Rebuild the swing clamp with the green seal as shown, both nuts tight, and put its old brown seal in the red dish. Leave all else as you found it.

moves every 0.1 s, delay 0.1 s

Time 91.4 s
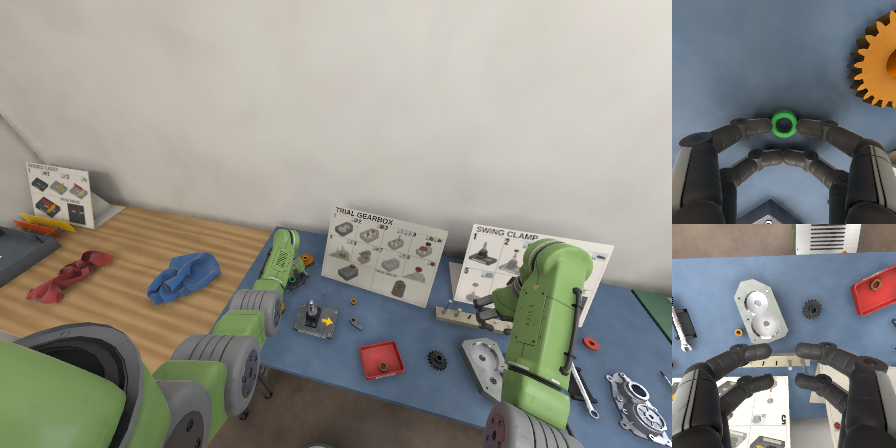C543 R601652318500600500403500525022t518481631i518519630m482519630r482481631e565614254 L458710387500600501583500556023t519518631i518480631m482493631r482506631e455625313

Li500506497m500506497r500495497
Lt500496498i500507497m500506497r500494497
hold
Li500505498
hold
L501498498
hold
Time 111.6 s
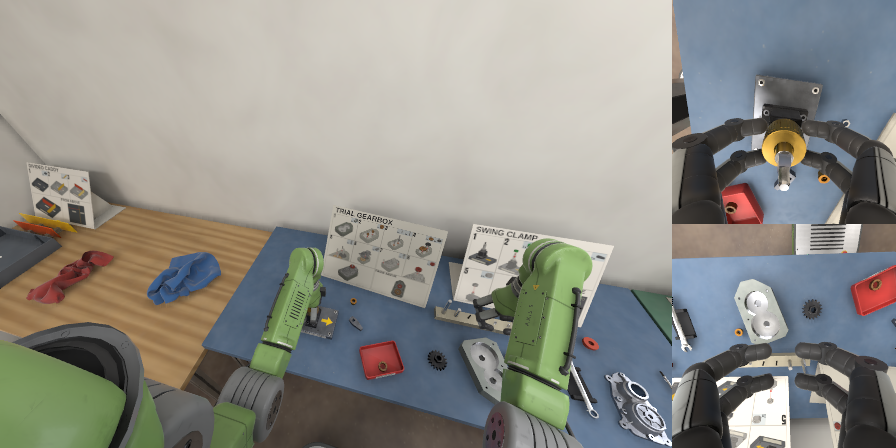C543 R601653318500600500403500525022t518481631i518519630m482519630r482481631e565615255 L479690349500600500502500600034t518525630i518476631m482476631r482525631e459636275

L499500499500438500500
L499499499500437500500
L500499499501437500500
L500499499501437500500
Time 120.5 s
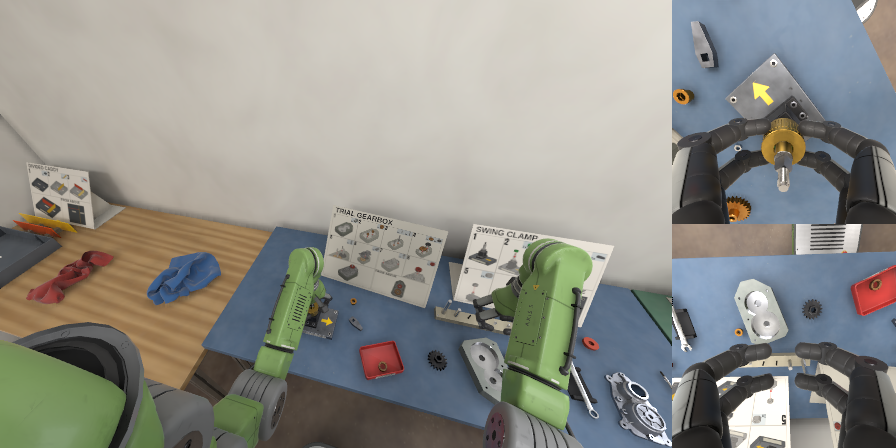C543 R601653318500600500403500525022t518481631i518519630m482519630r482481631e565614254 L479691349500600500413500452026t518521630i518479631m482480631r482519631e460644276

L499499498500563500500
L499499498500563500500
L499499498500562500500
L499499498500562500500
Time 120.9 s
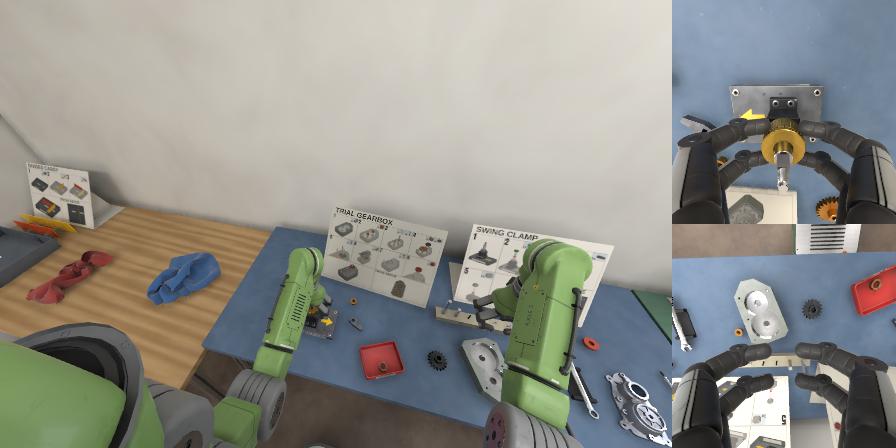C543 R601653318500600500403500525022t518481631i518519630m482519630r482481631e564614254 L479691349500600500407500538026t518521630i518479631m482480631r482519631e459642275

L499499498500562500500
L499499498500563500500
L499499498500563500500
L499499498500562500500
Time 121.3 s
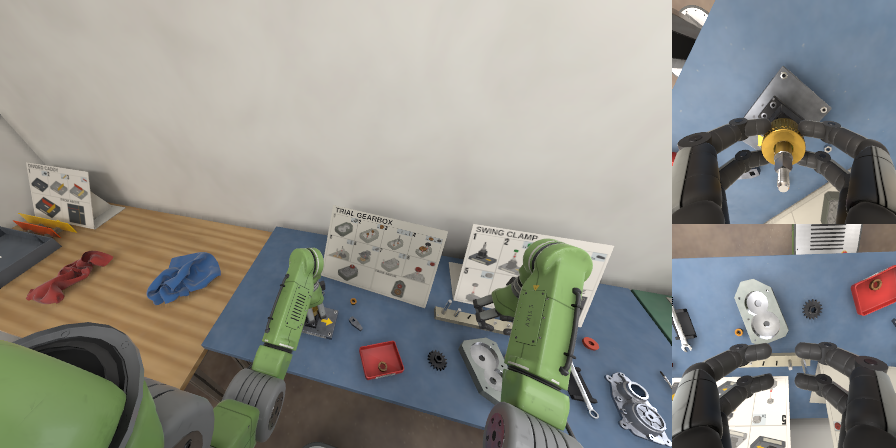C543 R601653318500600500403500525022t518481631i518519630m482519630r482481631e564614254 L479691349500600500471500596026t518521630i518479631m482480631r482519631e459640275

L498499498500562500500
L498499498500562500500
L498499498500562500500
L498499498500562500500
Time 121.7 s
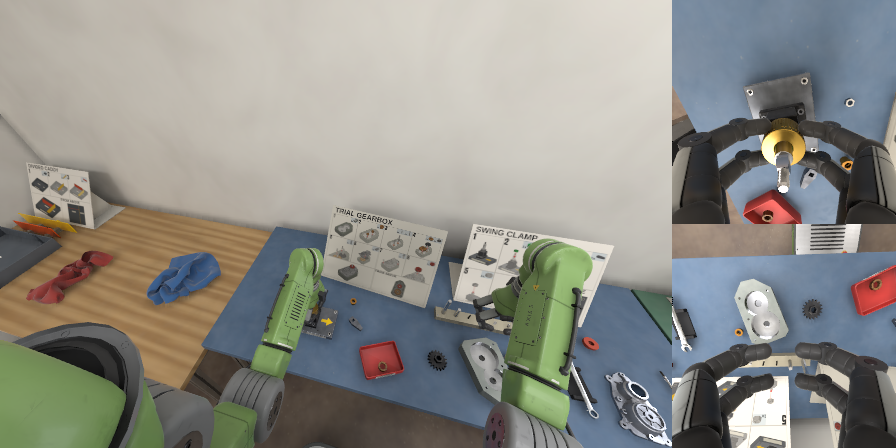C543 R600653318500600500403500525022t518481631i518519630m482519630r482481631e564614254 L479691349500600500555500583026t518521630i518480631m482480631r482519631e459638275

L498500499500563500500
L498500499500563500500
L498499499500562500500
L498499499500562500500
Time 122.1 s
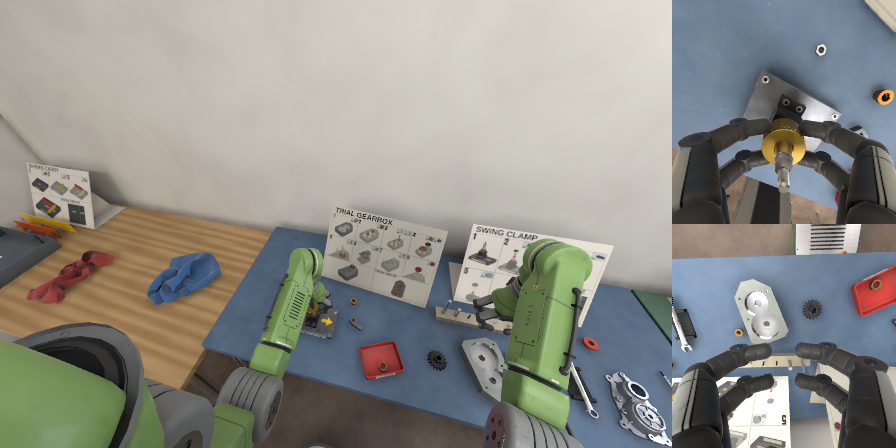C543 R601653318500600500403500525022t518481631i518519630m482519630r482481631e564615255 L479691349500600500599500510026t518521630i518480631m482481631r482519631e459635275

L498500499500563500500
L499499499500554500500t500496498i500507497m500507497r500493497
L499499499500537500500t500501500i500501500m500501500r500499500
L499499499500520500500i500499500m500499500r500501500
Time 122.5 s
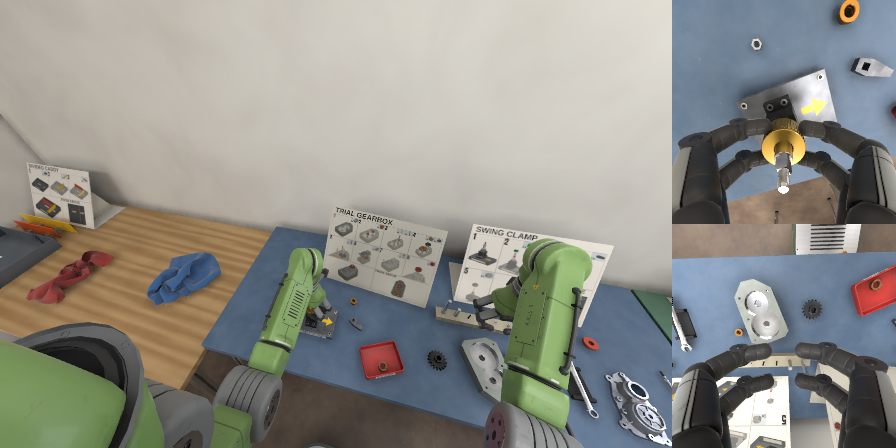C543 R601653318500600500403500525022t518481631i518519630m482519630r482481631e565614255 L479691349500600500576500436026t518521630i518480631m482480631r482519631e459632274

Lt500502500i500498500m500498500r500502500
Lt500503500i500497500m500497500r500503500
Lt500503500i500497500m500496500r500503500
Li500497500r500503500
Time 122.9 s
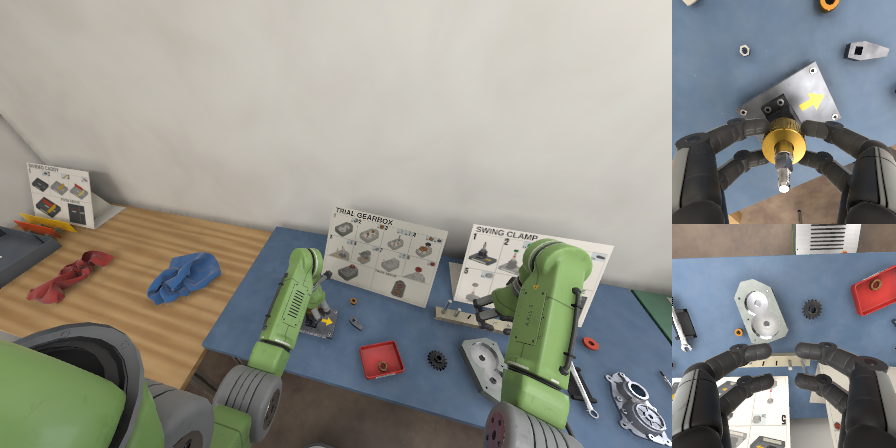C543 R601653318500600500403500525022t518481631i518519630m482519630r482481631e565614255 L479691349500600500569500427031t518524630i518477631m482478631r482521631e459632274

Lt500500501r500503499
hold
L500500500i500500499
hold
hold
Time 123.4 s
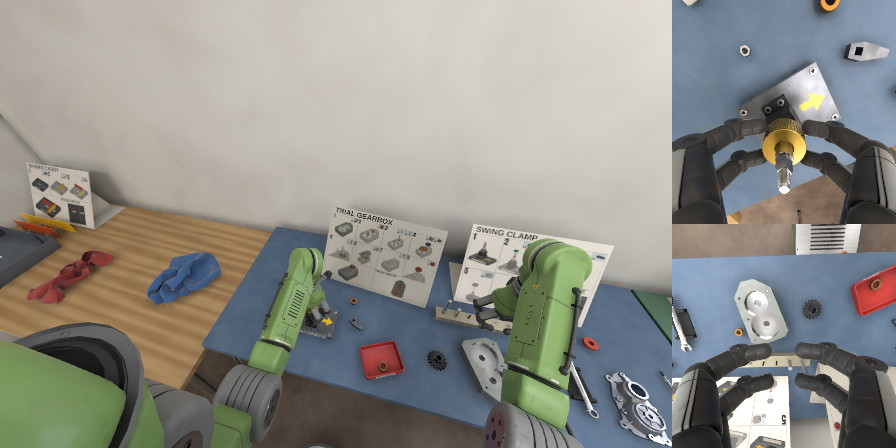C543 R601653318500600500403500525022t518481631i518519630m482519630r482481631e565615255 L479691349500600500569500428034t518525631i518475631m482476631r482525630e459632275

hold
L500499499501486500500
L500499499501469500500
Re500501501 L500500499500454500500e500497501
L499500499500444500500
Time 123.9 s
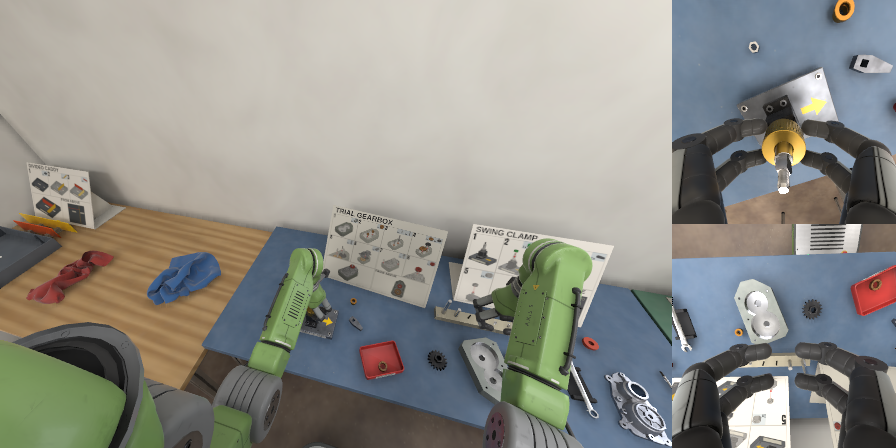C543 R601653318500600500403500525022t518481631i518519630m482519630r482481631e565615255 L479691349500600501582500443033t518525631i518475630m482476631r482525630e459633274

L499500499500439500500
L499500498500438500500
L500499499500437500500
L500499499500438500500
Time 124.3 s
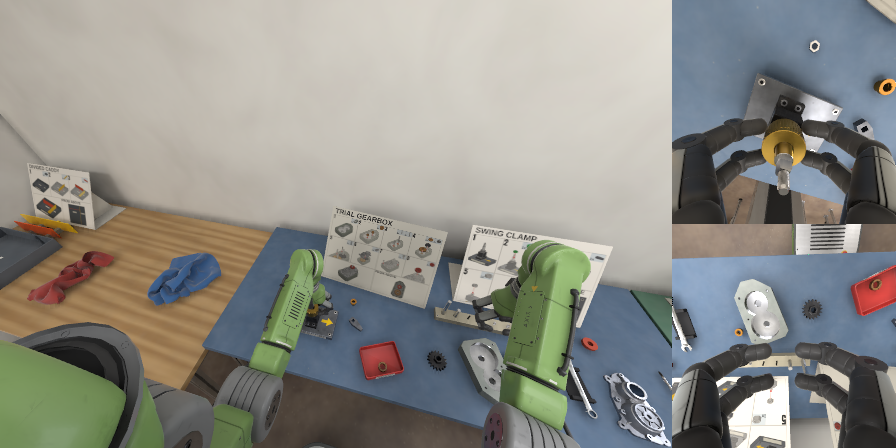C543 R601654318500600500403500525022t518481631i518519630m482519630r482481631e565616255 L479692349500600500598500522033t518525631i518475630m482476631r482525630e459634275

L500499499500438500500
L499499499501438500500
L499500499501437500500
L499500499500438500500
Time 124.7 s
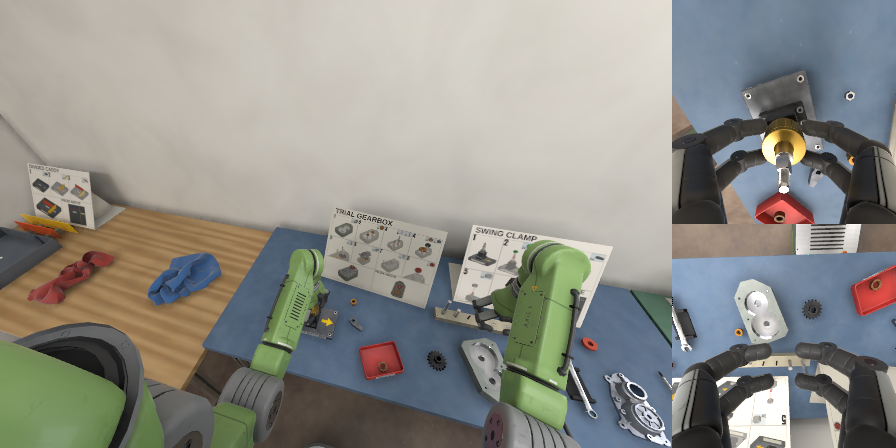C543 R601653318500600500403500525022t518481631i518519630m482519630r482481631e565616255 L479692349500600500545500589033t518525631i518475630m482476631r482525630e459637275

L500499499500438499500
L500499499500438499500
L500500499500438500500
L499500500500438500500
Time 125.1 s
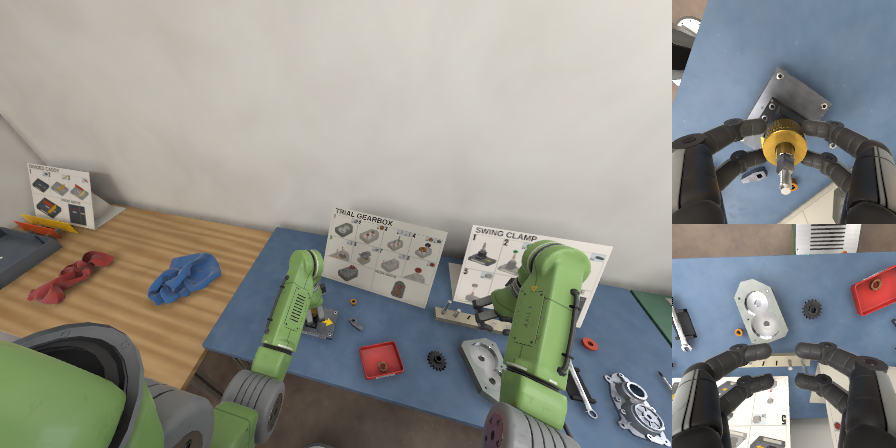C543 R601653318500600500403500525022t518481631i518519630m482519630r482481631e565616255 L479692349500600501460500591033t518525631i518475630m482476631r482525630e459640275

L499500499500438500500
L499499499500438500500
L500499499500438499500
L500499499500437499500
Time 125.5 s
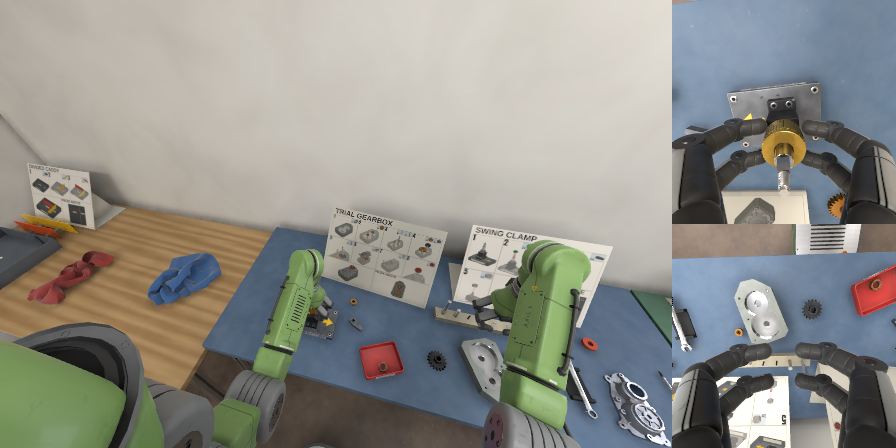C543 R601653318500600500403500525022t518481631i518519630m482519630r482481631e565616255 L479692349500600500404499527033t518525631i518475630m482476631r482525630e460642275

L499500499500438500500
L499499499500438500500
L500500499500438500500
L500499500500441500500t500497499i500503500m500503499r500497500
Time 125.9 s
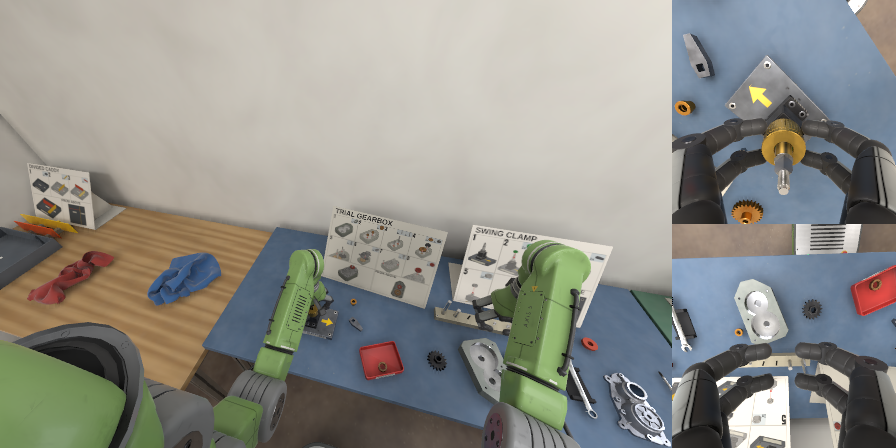C543 R601653318500600500403500525022t518481631i518519630m482519630r482481631e565616255 L479692349500600500418500443033t518525631i518475630m482476631r482525630e460644276

L500500499500455499500t500495499i500505500m500506499r500495500
L499499499500472499500t500495500m500505500
L499499499500487500500i500505500m500505500r500495500
L499499499t500502500i500505500m500499500r500495500
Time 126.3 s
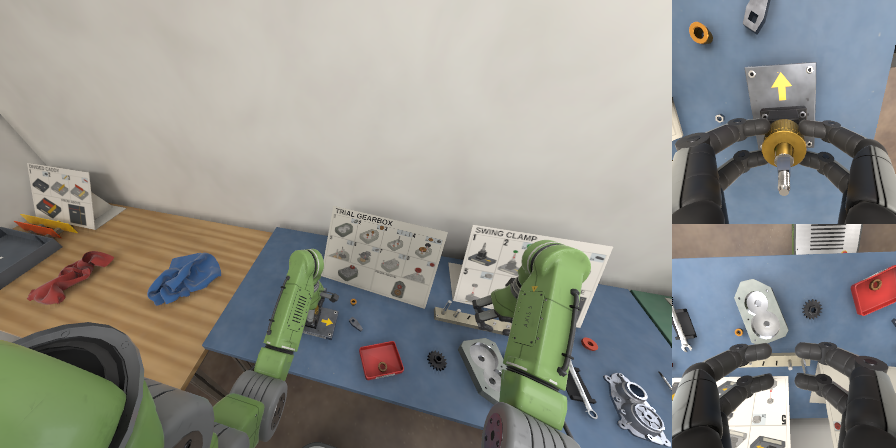C543 R601654318500600500403500525022t518481631i518519630m482519630r482481631e565616255 L479692349500600500469500405026t518521631i518479630m482479631r482521630e460645276

Lt500501499i500501500m500502499r500499500
Lt500498498i500505497m500507497r500495497
Lt500494497i500510495m500512495r500490495
Lt500492496i500513493m500514493r500487493
L500500499500507500500t500489495i500518490m500519490r500481490
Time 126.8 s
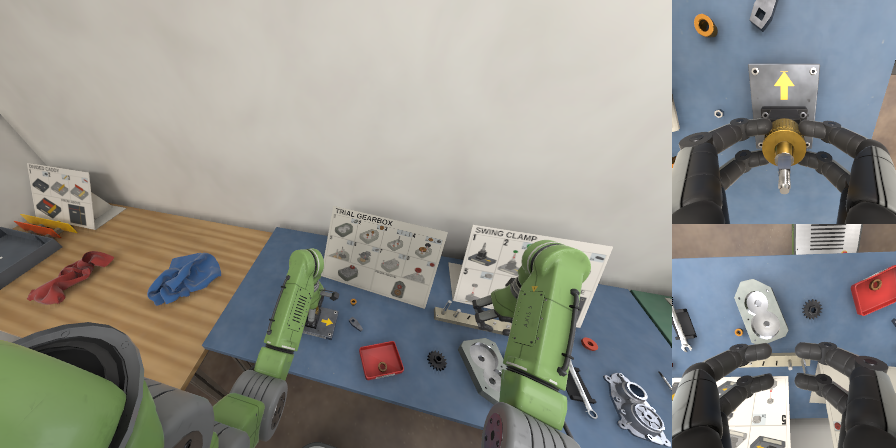C543 R601654318500600500403500525022t518481631i518519630m482519630r482481631e565616255 L479692349500600500473500404025t518521630i518481631m482480631r482520631e460645276

L500500499500520500500t500486493i500522487m500523487r500478487
L500500499500535500500t501484491i500524484m500525484r500475484
L500500499500548500500
L500500498500555500500
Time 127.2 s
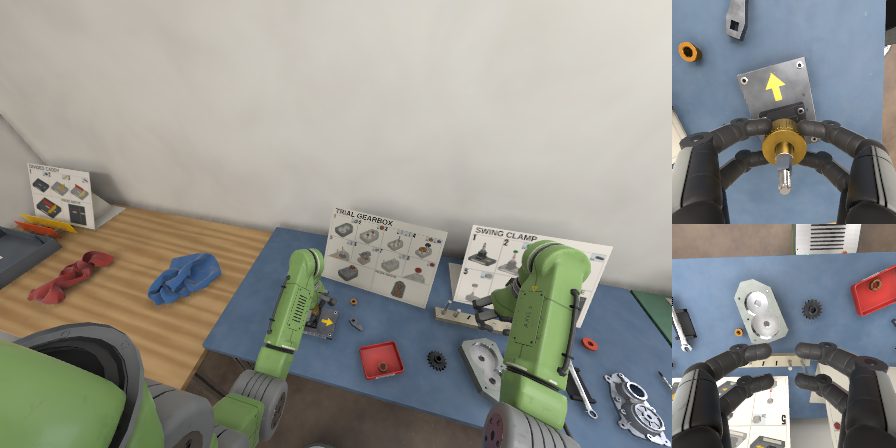C543 R601653318500600500403500525022t518481631i518519630m482519630r482481631e565616255 L479692349500600500442500419023t519520630i518481630m482480631r482520631e460645276

L500499498500557500500t499487493i500525484m500525484r500474484
L500500498500557500500
L500500498500557500500
L499500498500557500500
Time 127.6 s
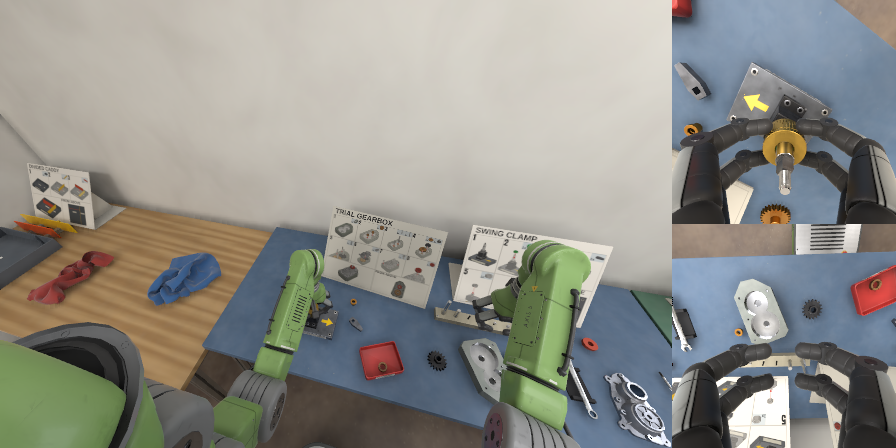C543 R601653318500600500403500525022t518481631i518519630m482519630r482481631e565616255 L479692349500600500401500485022t520518630i518481631m482480631r482520631e460643275

L499500498500558500500
L499500498500558500500
L500500498500557500500
L500500498500557499500
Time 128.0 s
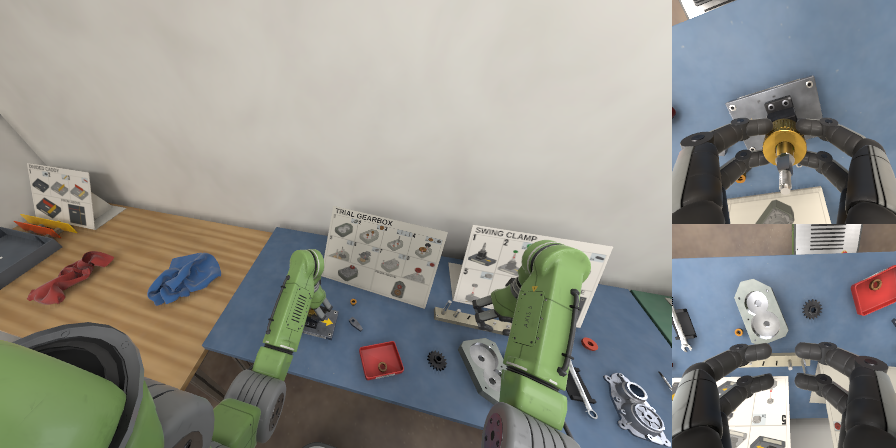C543 R601654318500600500403500525022t518481631i518519630m482519630r482481631e565616255 L479692349499600500422499562022t520518630i518481631m482481631r482520631e459642275

L499500499500558499500
L499500499500549500500
L500500499500534500500
L500500499500523500500
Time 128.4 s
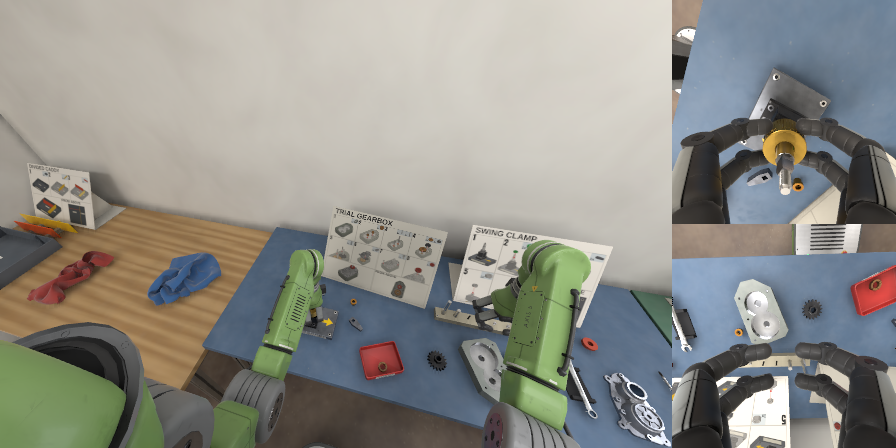C543 R601653318500600500403500525022t518481631i518519630m482519630r482481631e565616255 L479692349499600500483499599022t520519630i518481631m482481631r482520631e460640275

L500500499500520499500
L500500499500520500500
L500500499500520500500
L500500499500521500500
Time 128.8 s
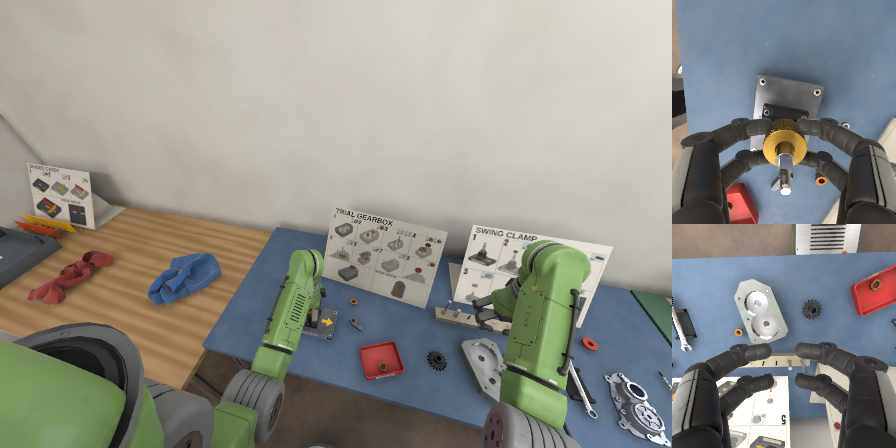C543 R601653318500600500403500525022t518481631i518519630m482519630r482481631e565616255 L479692349500600501512499599022t520519630i518481631m482481631r482520631e460639275

L500500499499521500500
L500500499499521500500
L500500498500521500500
L500500498500521500500
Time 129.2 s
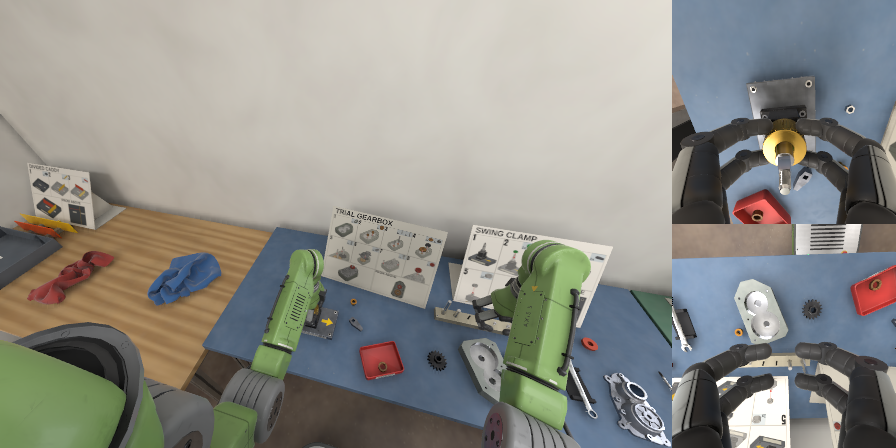C543 R601653318500600500403500525022t518481631i518519630m482519630r482481631e565616255 L479692349500600500540500592022t520518630i518481631m482481631r482520631e460638275

L500500498500522500500
L500500498499522500500
L500500498499523500500
L500500498500523500500t499487492i501524484m501525484r501474484
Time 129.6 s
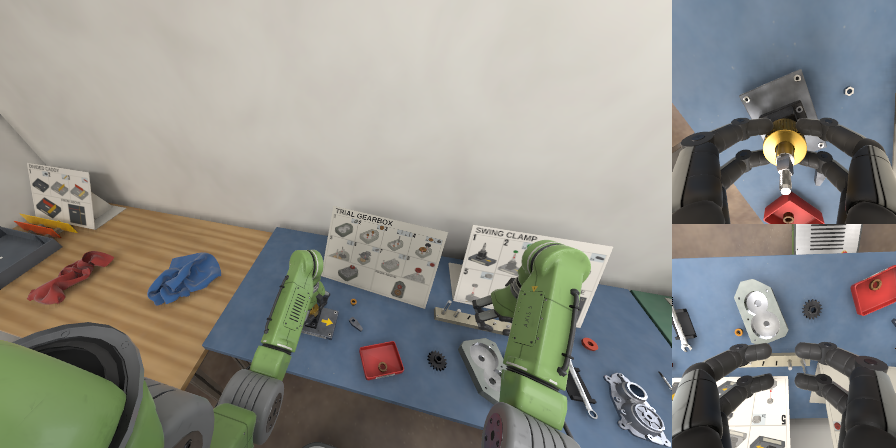C543 R601653318500600500403500525022t518481631i518519630m482519630r482481631e565616255 L479692349500600500564500577021t520518630i518481631m482481631r482520631e459638274

L500500498500523500500i501524484m501525484r501474484
L500500498500524500500i501524484m501525484r501474483
L500500498499524500500i501524484m501525484r501473483
L501500499499522500500i501524483m501525483r501473482
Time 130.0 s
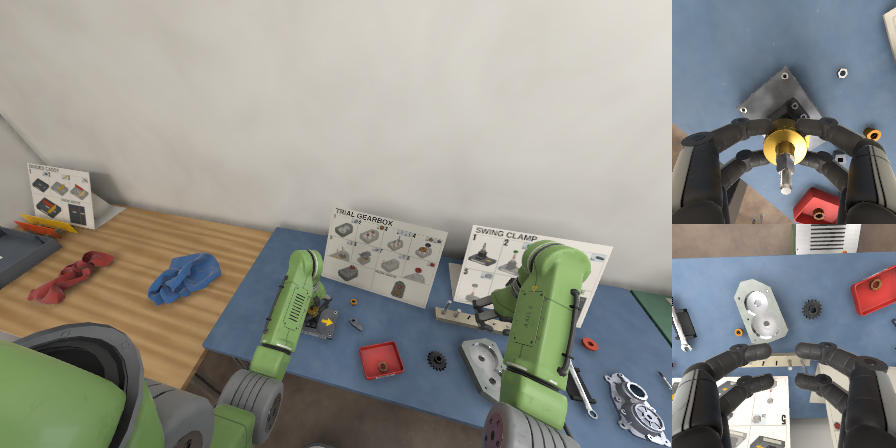C543 R601653318500600500403500525022t518481631i518519630m482519630r482481631e565616255 L479692349500600501583499556021t520518630i518481631m482481631r482521631e459637274

L501500499500518501500i501524483m501524483r501473482
L500500498500514501500i502525483m502524483r501474482
L500500499500513500500i502525483m502524483r502474482
L500500499499513500500t498488491i502525483m502524483r502473482
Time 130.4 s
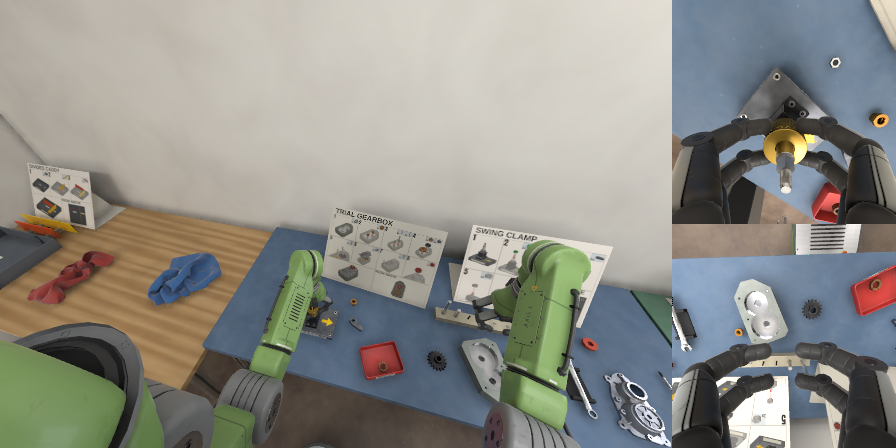C543 R601653318500600500403500525022t518481631i518519630m482519630r482481631e565616255 L479692349500600501590499543021t520518630i518481631m482482631r482520631e459636274

L500500499499514501500i502525483m502524483r502474482
L501500499499514501500i502525483m502524483r502474482
L501500499499515500500i502525483m502524483r502474483
L500500499499515500500i502525483m502524484r502474483
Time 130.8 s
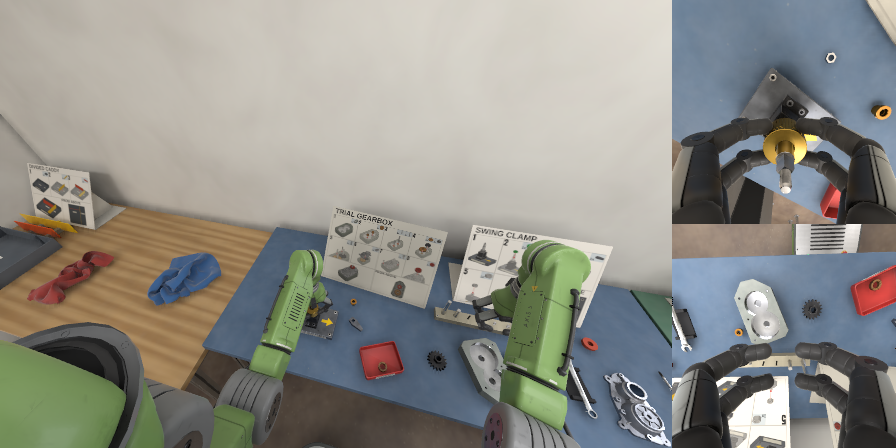C543 R601653318500600500403500525022t518481631i518519630m482519630r482481631e565616255 L479692349500600501594500535022t520519631i518481631m482481631r482520631e459636274

L500500499500515501500i502525483m502524483r502474482
L501500499500515501500i502525483m502524483r502474482
L501500499499515500500i502525483m502524483r502474482
L500499499500498500500i502525482m502524483r502474482
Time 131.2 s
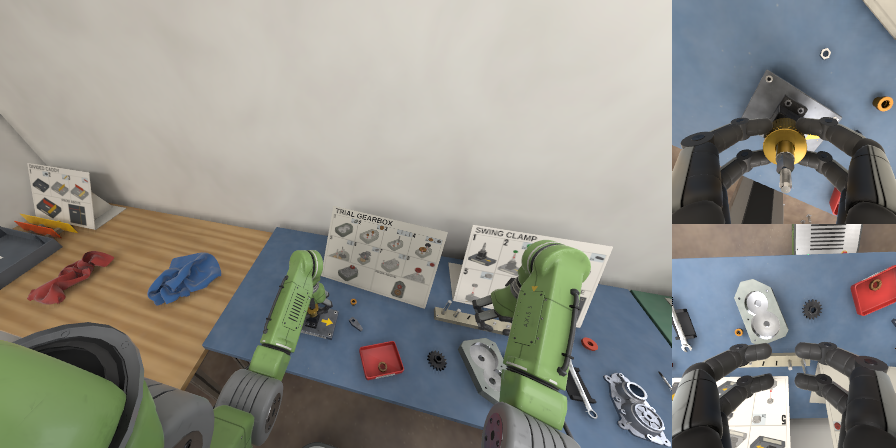C543 R601653318500600500403500525022t518481631i518519630m482519630r482481631e565616255 L479692349500600501597499526022t520519631i518481631m482482631r482520631e459636274

Li502525483m502524483r502474482
Li502524483m502524483r502474483
Li502524483m502525483r502474483
Li502524483m502525483r502474483
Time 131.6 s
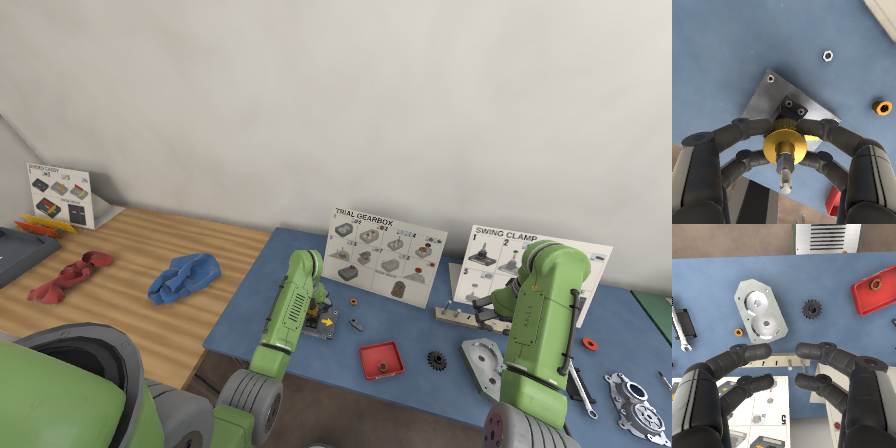C543 R601653318500600500403500525022t518481631i518519630m482519630r482481631e565616255 L479692349500600501595499531022t519519631i518481631m482481631r482521631e459636274

Lt499491494i502516491m502516491r502483491
L500499499499503500500t500498499i500503499m500503499r500497499
Lt500501500i500499500m500499500r500501500
Lt500502500i500498500m500498500
Lt500503500i500497500m500497500r500503500
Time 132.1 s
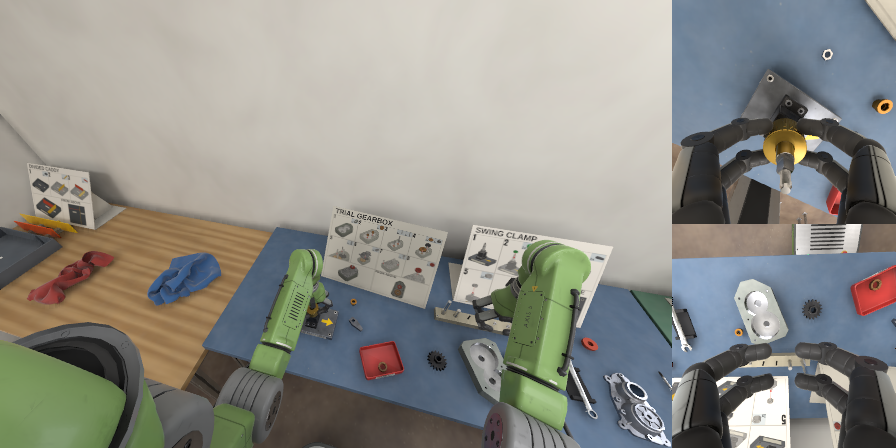C543 R601653318500600500403500525022t518481631i518519630m482519630r482481631e565616255 L479692349500600500596500529023t519520631i518481631m482480631r482521631e459636274

Lt500503500i500497500m500497500r500503500
Lt500508501i500492500m500492500r500507500
Lt499506500i500493499m500493499
Lm500495499r500504499
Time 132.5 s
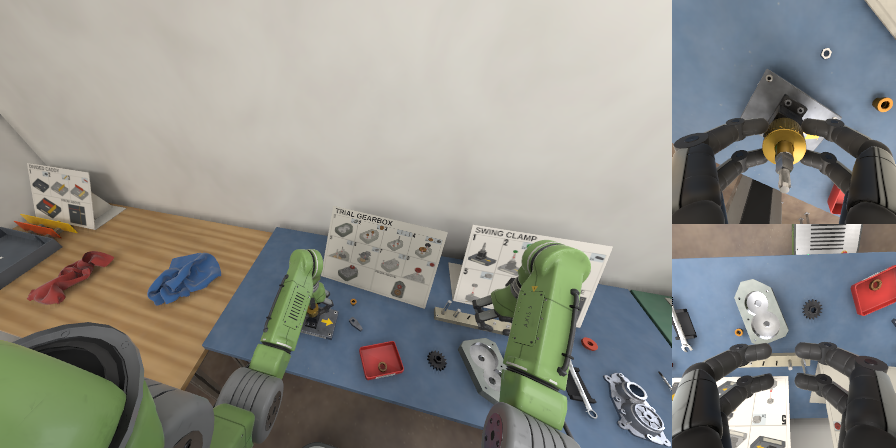C543 R601653318500600500403500525022t518481631i518519630m482519630r482481631e565616255 L479692349500600500596500528035t519526631i518475632m482475631r482526631e459636275

hold
Lt500499500i500501500m500501500r500499500
Lt500504501i500495501m500495501r500505501
Lt500506503i500493505m500493505r500507505
hold
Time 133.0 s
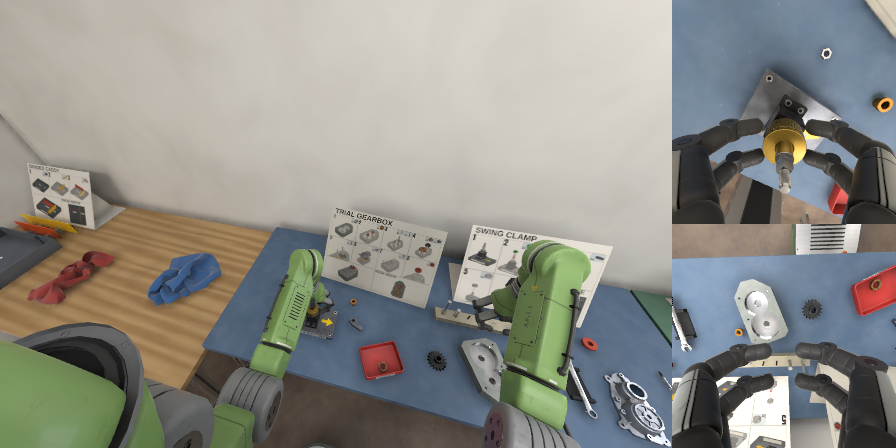C543 R601653318500600500403500525022t518481631i518519630m482519630r482481631e565616255 L479692349500600500596500528044t518530632i518470631m482470631r482530631e459636275

Lt500503502i500496503
hold
hold
L500494499
L500486499t500499498i500503496m500502496r500498496
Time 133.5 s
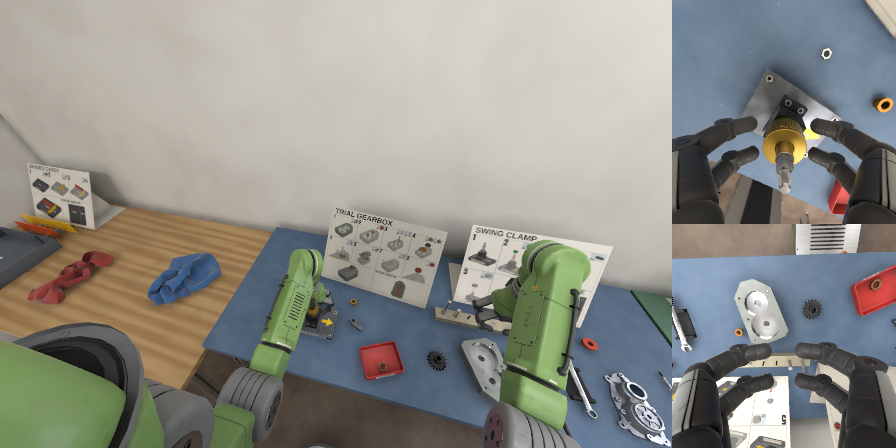C543 R601653318500600500403500525022t518481631i518519630m482519630r482481631e565616255 L479692349500600500596500528054t518534634i518465635m482465635r482535636e459636275

L500473499t500491496i500508495m500508495r500492495
L503463498500499501500t500499500i500501500m500501500r500499500
L512462497499496501500t500497499i500506500m500506500r500494500
L523468496499492500500t500504501i500502499m500500499r500500499
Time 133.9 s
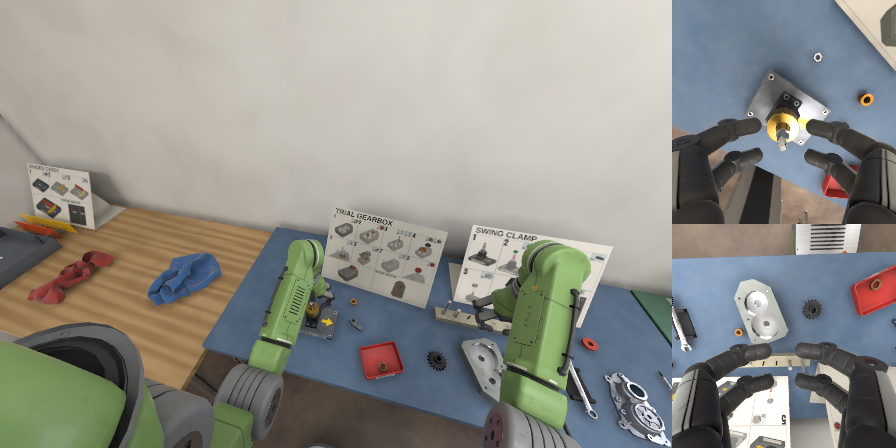C543 R601653318500600500403500525022t518481631i518519630m482519630r482481631e565616255 L480680349500600501596500529046t518530632i518469633m482469633r482531633e460632275

L537481495499488500500t500497498m500504497r500496497
L549495494500484500500t500498498i500501498m500501498r500499498
L557512493500481500500i500504499m500505499r500495499
L558524493500481499500t500495500
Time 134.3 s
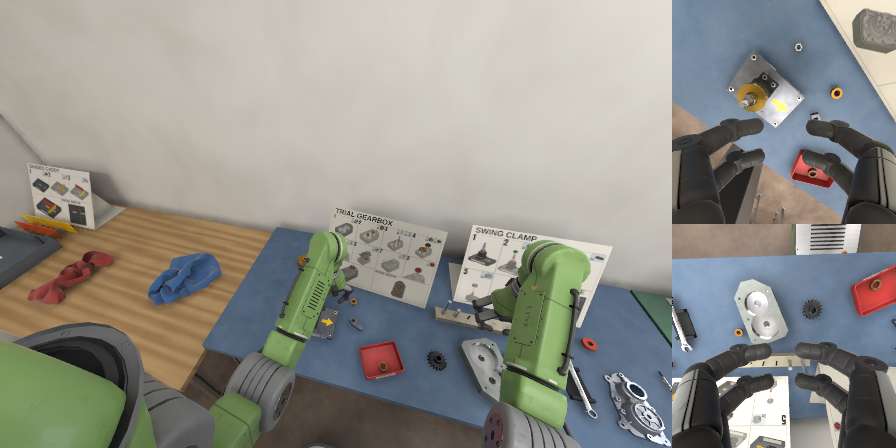C543 R601653319500600500403500525022t518481631i518519630m482519630r482481631e565616255 L496674347499600500588501547041t518529631i518472631m482472631r482528631e465629278

L549538494500484499500t500494498i500508497m500508497r500492497
L537548495501488499500t500499500i500502500m500501500r500499500
L522551496501492499500t500500499i500503499m500503499r500497499
L511546497t500495499i500509497m500509497r500491497
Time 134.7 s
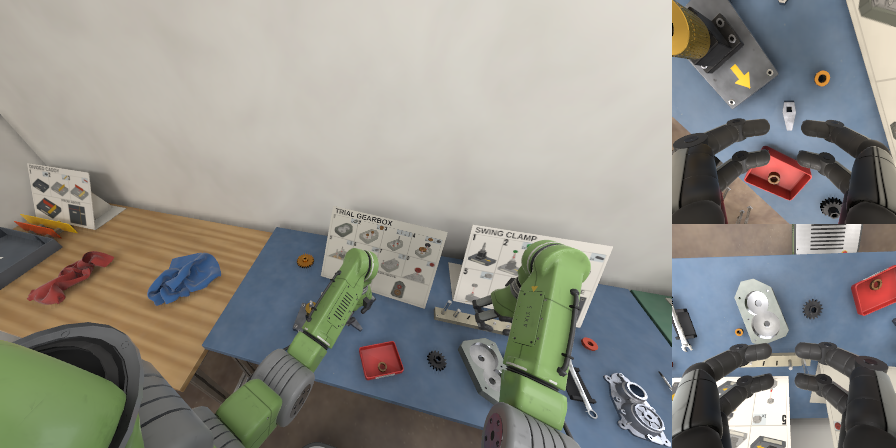C543 R600654318500600500403500525022t518481631i518519630m482519630r482481631e564616255 L515691345498600499577502564031t518525630i518478629m482478629r482522629e472635281

L503533498501498498500t500500501i500500501m500501500r500499500
L499521499t500500501i500496502m500496502r500504502
L498509500501500499500
hold
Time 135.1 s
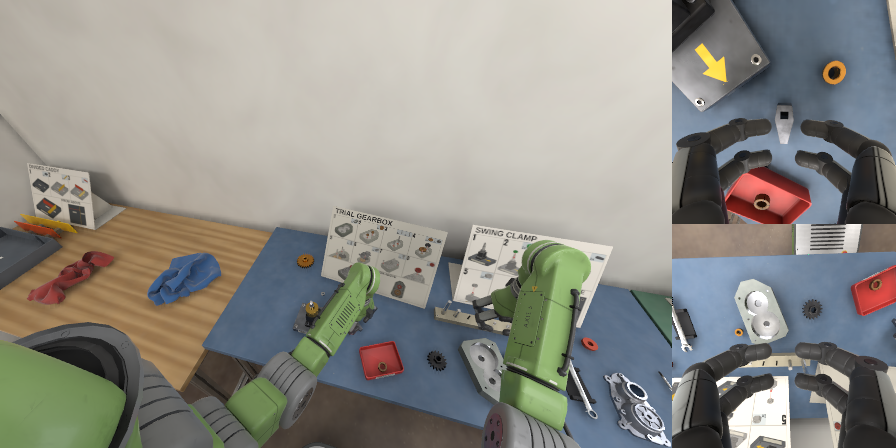C543 R601653318500600500403500525022t518481631i518519630m482519630r482481631e564616255 L517703344499600500575501566029t518524630i518478630m482479630r482521630e474638281

L499500500
hold
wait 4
L498499499
hold
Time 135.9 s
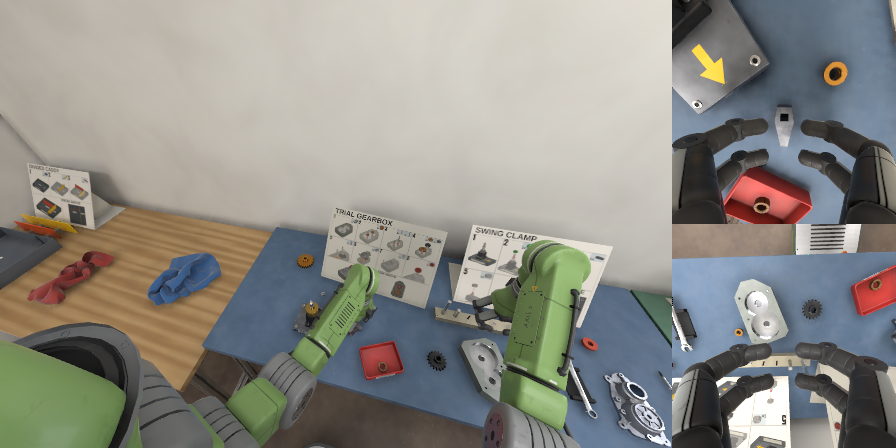C543 R601653318500600500403500525022t518481631i518519630m482519630r482481631e564616255 L517704345500600500575500566031t518524630i518476631m482476631r482524631e473639281

hold
hold
L499506499e500507501
L499513500500499499500
L499517500
